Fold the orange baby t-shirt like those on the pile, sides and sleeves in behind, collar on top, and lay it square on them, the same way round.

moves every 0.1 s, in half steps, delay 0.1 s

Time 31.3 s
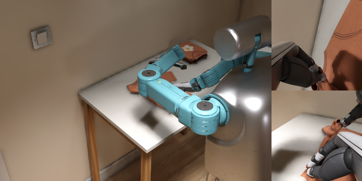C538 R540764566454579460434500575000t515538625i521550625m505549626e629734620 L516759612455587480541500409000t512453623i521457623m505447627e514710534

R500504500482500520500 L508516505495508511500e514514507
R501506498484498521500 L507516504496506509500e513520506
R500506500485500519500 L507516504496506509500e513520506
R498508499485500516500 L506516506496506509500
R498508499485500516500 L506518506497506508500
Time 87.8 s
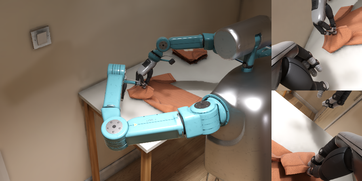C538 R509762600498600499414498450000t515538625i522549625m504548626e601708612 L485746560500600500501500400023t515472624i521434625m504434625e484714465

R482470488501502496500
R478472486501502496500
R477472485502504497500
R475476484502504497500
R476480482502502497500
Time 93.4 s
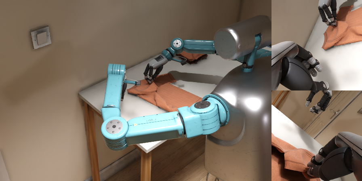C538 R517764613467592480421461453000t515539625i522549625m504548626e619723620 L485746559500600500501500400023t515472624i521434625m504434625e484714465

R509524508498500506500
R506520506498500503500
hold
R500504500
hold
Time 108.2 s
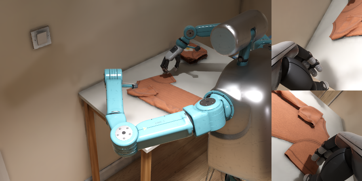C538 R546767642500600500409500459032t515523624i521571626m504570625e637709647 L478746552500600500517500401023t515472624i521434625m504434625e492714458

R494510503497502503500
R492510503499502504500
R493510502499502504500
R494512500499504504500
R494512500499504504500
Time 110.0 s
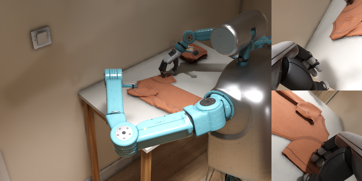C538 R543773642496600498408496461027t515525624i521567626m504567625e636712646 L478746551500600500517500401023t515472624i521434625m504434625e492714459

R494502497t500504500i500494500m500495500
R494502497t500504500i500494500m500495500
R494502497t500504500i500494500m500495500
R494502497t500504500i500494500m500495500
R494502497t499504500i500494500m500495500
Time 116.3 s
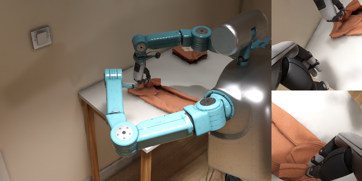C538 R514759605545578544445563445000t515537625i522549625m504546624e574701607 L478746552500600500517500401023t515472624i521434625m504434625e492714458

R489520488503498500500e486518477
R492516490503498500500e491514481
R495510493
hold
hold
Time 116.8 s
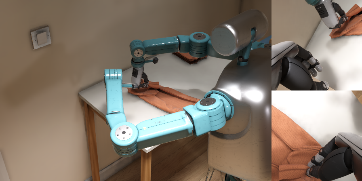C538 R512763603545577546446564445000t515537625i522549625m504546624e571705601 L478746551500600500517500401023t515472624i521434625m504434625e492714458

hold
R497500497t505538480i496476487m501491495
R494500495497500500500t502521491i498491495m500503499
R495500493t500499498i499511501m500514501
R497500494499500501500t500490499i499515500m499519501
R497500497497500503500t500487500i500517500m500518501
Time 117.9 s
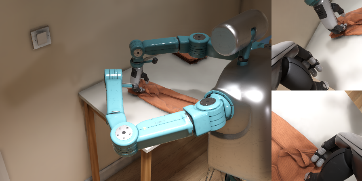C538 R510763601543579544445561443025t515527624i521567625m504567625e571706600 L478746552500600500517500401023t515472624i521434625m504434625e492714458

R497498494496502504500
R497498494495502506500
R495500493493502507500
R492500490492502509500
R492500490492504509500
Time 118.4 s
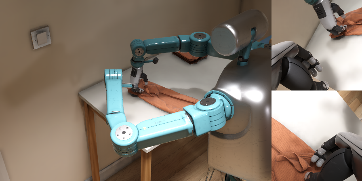C538 R509763599539583539441556441024t515528624i521567626m504567625e572706603 L478746552500600500517500401023t515472624i521434625m504434625e492714458

R494498492490504508500
R495498493490502508500
R495498493493502507500
R498500496
hold
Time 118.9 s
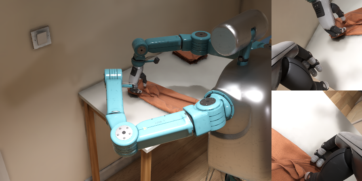C538 R507763597534588533436547439024t515528624i521567626m504567625e574706607 L478746552500600500517500401023t515472624i521434625m504434625e492714458

hold
R501496501499500501500
R503494503497498503500
R504490504496498504500
R504490504496500504500
R504490504496500504500
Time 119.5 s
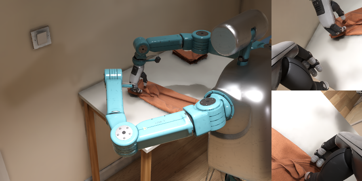C538 R508762597533589532436545438024t515528624i521567626m504567625e576706610 L478746552500600500517500401023t515472624i521434625m504434625e492714458

R507490507495500506500
R510490507493498505500
R512492508492498506500
R510494509493500507500
R513496512493500507500
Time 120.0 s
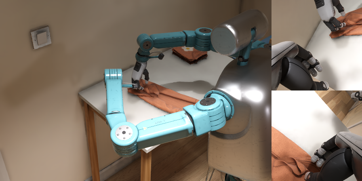C538 R510759598527593526434538435024t515528624i521567626m504567625e580706616 L478746551500600500517500401023t515472624i521434625m504434625e492714458

R516498512490498508500
R518500513489498509500e533504535
R522504520491500510500
R529508524489500512500
R532516527486498512500
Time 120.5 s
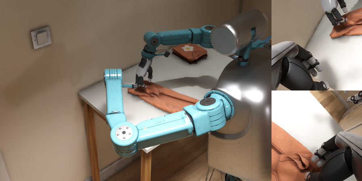C538 R514759602519596519432527432024t515528624i521567626m504567625e588708626 L478746551500600500517500401023t515472624i521434625m504434625e492714458

R532520527486498512500
R524522521488498511500
R515520513488498511500
R506522503490500508500
R501520496495500506500
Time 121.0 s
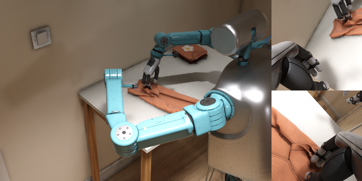C538 R520764607509599509431513429024t515528624i521567626m504567625e601715635 L478746552500600500517500401023t515472624i521434625m504434625e492714458

R495514490496500504500
R492508488
R489502485499500501500
R488500484
R485500481499500501500
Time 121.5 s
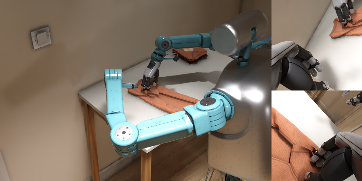C538 R519767605505600505430507429024t515528624i521567626m504567625e601718634 L478746552500600500517500401023t515472624i521434625m504434625e492714458

R482502481
R482502481499500501500
R483500480
R485500481499500501500
R485500481
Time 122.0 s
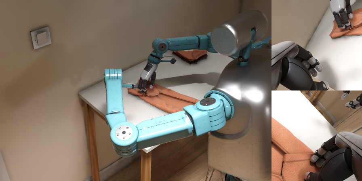C538 R515768600504600503430505429024t515528624i521567626m504567625e597719631 L478746552500600500517500401023t515472624i521434625m504434625e492714458

R487500485499500501500
R489500485
R492498485e493494496
R494496486e494492497
R494494489e494494497
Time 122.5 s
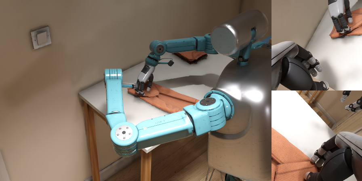C538 R511768595503600502430504428024t515528624i521567626m504567625e594719629 L478746552500600500517500401023t515472624i521434625m504434625e492714458

R495492490
R498490490
R498490490
R498490493
R498492493
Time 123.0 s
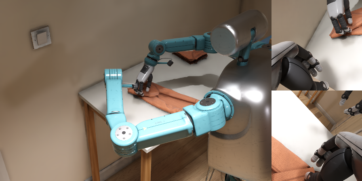C538 R510766592503600503430504428024t515528624i521567626m504567625e593717628 L478746552500600500517500401023t515472624i521434625m504434625e492714458

hold
hold
hold
R507490498t500497500i500502500m500503500
R515480495501500499500
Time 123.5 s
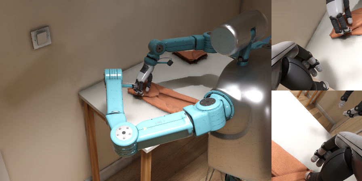C538 R510764591503600502430504428024t515528624i521567626m504567625e592717628 L478746552500600500517500401023t515472624i521434625m504434625e492714458

R521472492503500497500
R525468490503500497500
R531468490503500497500
R536472490504500496500
R542484487504500496500
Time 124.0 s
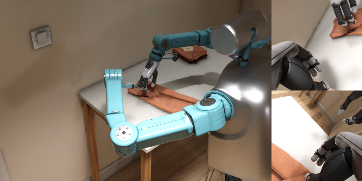C538 R516757589505600505430507429029t515525624i521569626m504570625e595713631 L478746551500600500517500401023t515472624i521434625m504434625e492714458

R549496488505498494500
R553500489505498494500e526488519
R556502489505498494500e529486518
R560502487505498494500
R563502490504498496500
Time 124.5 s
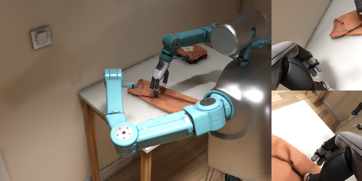C538 R531755586509599511432514428029t515525624i521569626m504570625e602710636 L478746551500600500517500401023t515472624i521434625m504434625e492714458

R565504491504498493500
R568508491504498493500
R566508493505498494500
R565508494504498496500
R562508494503498494500
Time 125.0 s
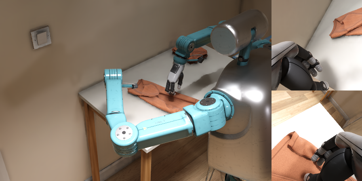C538 R547756584513598515433520428029t515525624i521569626m504570625e611709641 L478746551500600500517500401023t515472624i521434625m504434625e492714458

R559510494503498494500
R552512496504498496500e529494510
R548512498504498496500
R540508498
R531506498
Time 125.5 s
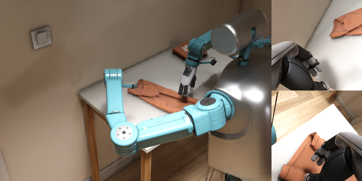C538 R564759583516597519436525428029t515525624i521569626m504570625e620709644 L478746551500600500517500401023t515472624i521434625m504434625e492714458

R517504499501500499500
R506502500
hold
hold
R500504497503498497500
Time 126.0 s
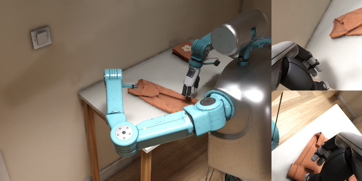C538 R567760583517597519436526428029t515525624i521569626m504570625e622709645 L478746551500600500517500401023t515472624i521434625m504434625e492714458

R501506493504496496500
R501508490507496495500
R501510490508496494500
R502512489511494491500
R502512489512492492500
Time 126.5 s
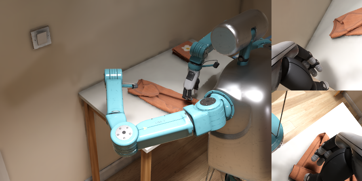C538 R568762581521594525440533427029t515525624i521569626m504570625e618709643 L478746552500600500517500401023t515472624i521434625m504434625e492714458

R501514490514492491500
R501514490514492488500
R501514493514492488500
R500516494515492489500
R500516494515492489500
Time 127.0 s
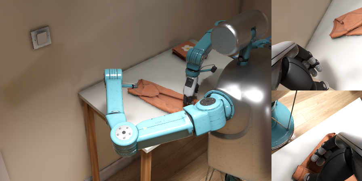C538 R568766579527588539449547428029t515525624i521569626m504570625e607708639 L478746551500600500517500401023t515472624i521434625m504434625e492714458

R500514497515492489500
R502514504512492492500
R506514511508494494500
R508508512507498495500
R508504512
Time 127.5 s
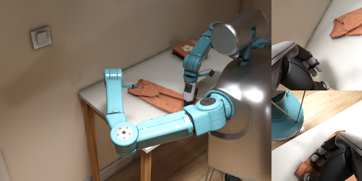C538 R569769581531581550458559431029t515525624i521569626m504570625e600709635 L478746552500600500517500401023t515472624i521434625m504434625e492714458

R506502511
R508502512
R506500511
R506500508
R505500507
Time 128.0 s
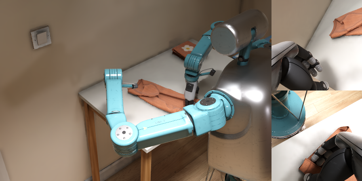C538 R571770584531580551458560432029t515525624i521569626m504570625e602708636 L478746552500600500517500401023t515472624i521434625m504434625e492714458

R503500506
R503500503
hold
hold
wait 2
R501498501496500502500
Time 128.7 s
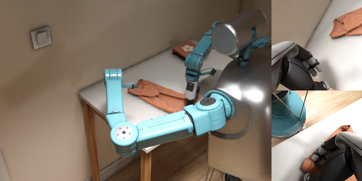C538 R572770585531580551458560432029t515525624i521569626m504570625e604708637 L478746551500600500517500401023t515472624i521434625m504434625e492714458

R502496504493500505500
R502496504489500506500
R503496506486500509500
R506496505482500511500
R505496507482500511500
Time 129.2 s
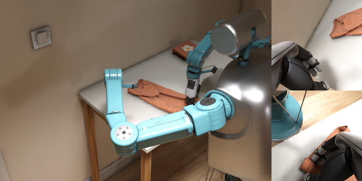C538 R572769585528584546456554428029t515525624i521569626m504570625e609709640 L478746552500600500517500401023t515472624i521434625m504434625e492714458

R505496507483500509500
R503496506483500509500
R504496504488500508500
R504496504492500506500
R500498503494500503500
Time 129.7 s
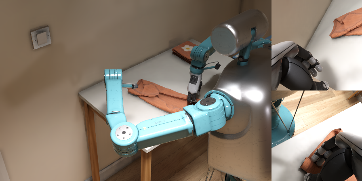C538 R573768586520593532451537421029t515525624i521569626m504570625e621711644 L478746552500600500517500401023t515472624i521434625m504434625e492714458

hold
hold
hold
R501498501
R503496503
R504496504
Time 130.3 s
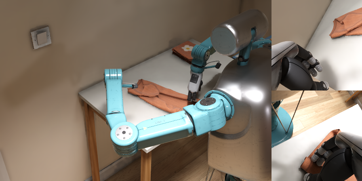C538 R573768587518594529451534420029t515525624i521569626m504570625e623711645 L478746551500600500517500401023t515472624i521434625m504434625e492714458

R503496506
R503496506
R503498506
R503500506
R503500506
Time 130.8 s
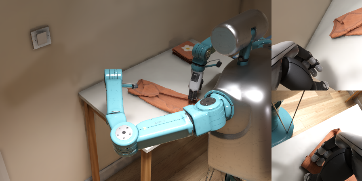C538 R574767588518594529451534420029t515525624i521569626m504570625e625711645 L478746552500600500517500401023t515472624i521434625m504434625e492714458

R503504503e504492504
R503508503e503496503
R501508501
R500508500
R497506494500502500500
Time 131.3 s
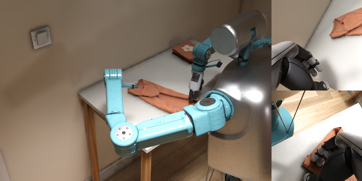C538 R574768589518594529451535420029t515525624i521569626m504570625e626710645 L478746552500600500517500401023t515472624i521434625m504434625e492714458

R492504490
R491502486500502500500
R491502486500502500500
R489502485500504500500
R491502486
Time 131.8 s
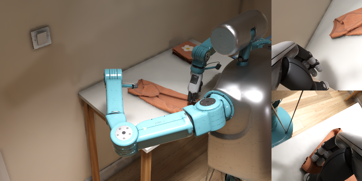C538 R573769586519594529450535421029t515525624i521569626m504570625e623711645 L478746551500600500517500401023t515472624i521434625m504434625e492714458

R491502486499502501500
R491502489499502501500
R492500490500504500500
R492500490
R491500492
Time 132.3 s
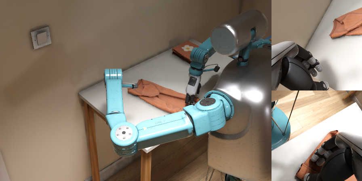C538 R570769583520594528447534422029t515525624i521569626m504570625e619712643 L478746552500600500517500401023t515472624i521434625m504434625e492714459

R493502493500502500500
R495502493
R495500493
R495500493
R496500496500502500500
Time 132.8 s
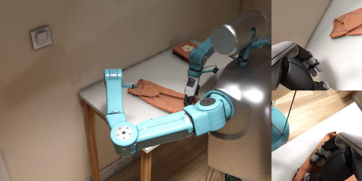C538 R569770581520594528446534423029t515525624i521569626m504570625e616713642 L478746552500600500517500401023t515472624i521434625m504434625e492714459

hold
hold
R501498501497500503500
R503496503496498504500
R504496504492498506500
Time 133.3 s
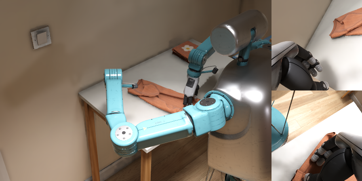C538 R568770580520594528446534423029t515525624i521569626m504570625e616713642 L478746552500600500517500401023t515472624i521434625m504434625e492714458

R505496507489498506500
R505496507488498508500
R506496505488498508500
R507498507486496509500
R506500505486496509500
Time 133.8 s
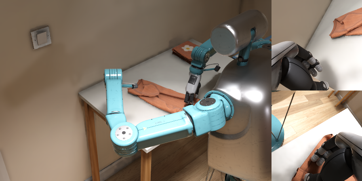C538 R569768582513597518445523419029t515525624i521569626m504570625e624714645 L478746552500600500517500401023t515472624i521434625m504434625e492714458

R505502507486498509500
R503504506489500509500
R504508504492498506500
R504510501492498506500
R501512501493500505500
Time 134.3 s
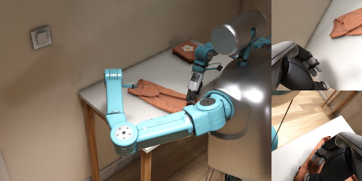C538 R570769583505600508446509416029t515525624i521569626m504570625e634716646 L478746552500600500517500401023t515472624i521434625m504434625e492714458

R501512501493500505500
R501512501494498503500
R501510501496498502500
hold
R500502500499500501500
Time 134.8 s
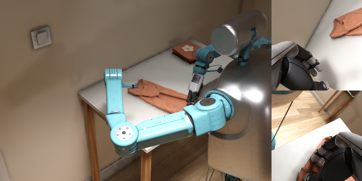C538 R571772583501600502447503416029t515525624i521569626m504570625e638719645 L478746552500600500517500401023t515472624i521434625m504434625e492714458

hold
Rt500499501
Rt500502501i500496500m500497500
R502500504496500502500t500505500i500494500m500495500
R503498506494500503500t500506500
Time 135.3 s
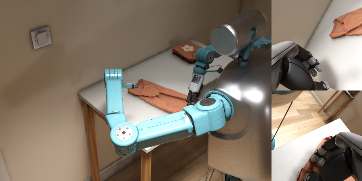C538 R571772583501600501447502415029t515525625i521568626m504569625e639719645 L478746551500600500517500401023t515472624i521434625m504434625e492714458

R505500507t500506500i500494500m500495500
R503500506499500501500t500505500i500494500m500495500
R503500506t500505500i500494500m500495500
R503500506t500505500i500493500m500495500
R504502504t500505500i500494500m500495500
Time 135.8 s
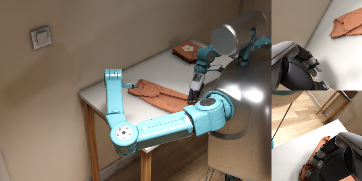C538 R571772584499600499446498416011t515533625i521558626m504561625e642719646 L478746551500600500517500401023t515472624i521434625m504434625e492714458

R503502506t500505500i500493500m500495500
Rt500506500i500493499m500495500
R502500504t500506500i500493499m500494500
Rt500507499m500494499
Rt500506499i500497499m500494499
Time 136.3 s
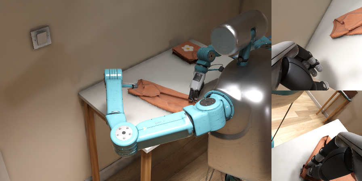C538 R572772585499600499447498416000t515538626i521552626m504553626e643719646 L478746551500600500517500401023t515472624i521434625m504434625e492714458

R500502500t500505498m500498499
Rt502519493i498488495m501495497
Rt504533485i497478490m501490495
Rt506542476i497472484m501487492
Ri497472485
hold
